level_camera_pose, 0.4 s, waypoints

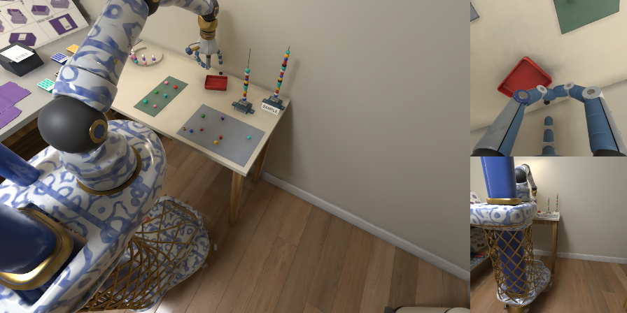R -90 630 871, -7 100 5, -20 -6 98, 51, tips 0 6 136, 9 12 138, -69 40 147. Base. Camera 1479, 5 84 54, 100 -6 0
R477658468493600505480494598051t500500500i500500500m500500500 B500500500

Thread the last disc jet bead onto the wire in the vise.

R473661476485598514528490595047t500507494i492489494m499500500
